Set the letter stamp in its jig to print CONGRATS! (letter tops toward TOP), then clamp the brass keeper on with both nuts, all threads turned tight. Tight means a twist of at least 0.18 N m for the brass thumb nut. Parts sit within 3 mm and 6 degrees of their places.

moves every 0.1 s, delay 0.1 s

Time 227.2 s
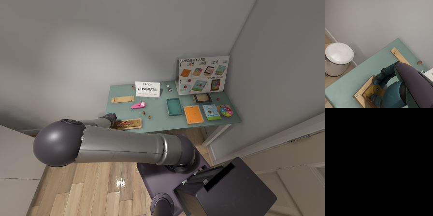C555 R408682344500600499463501593017t516530624i524563625m506562624r490543556l478542551e443564265 E468556

R499499499501513500500
R500499500500520500500
R501499500500526500500
R501499500500531499500e500571462
R501499500501533499500
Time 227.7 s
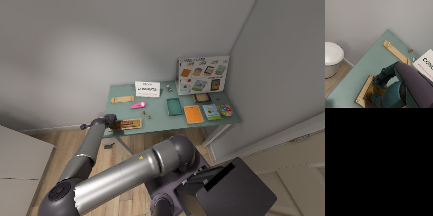C555 R408682344499600499491501600017t515530624i524563625m506562625r490543556l478542551e440592241 E468556

R501499501500541499500t503519494
R501500501500552500500e492552509
R501499501500550500500t502509497i499494498m500496498
R502499501500534499500t501500500i500499500m500499500
Rt501497500i500502500m500502500
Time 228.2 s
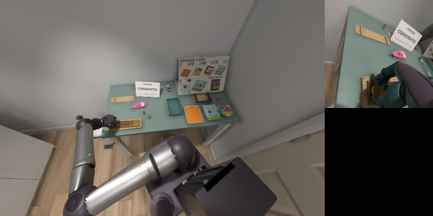C555 R408681344499600500551500586019t514530624i524564626m506564625r490543556l478542551e438612242 E468556

Rt501496500i500504500m500503500
R502500500500501500500t501493500i500508500m500507500r500499502l500499501
Rm500507500r500500504l501497503
Ri500504500m500504500r500499505l500499504
Rt500499500r500497505l500499503
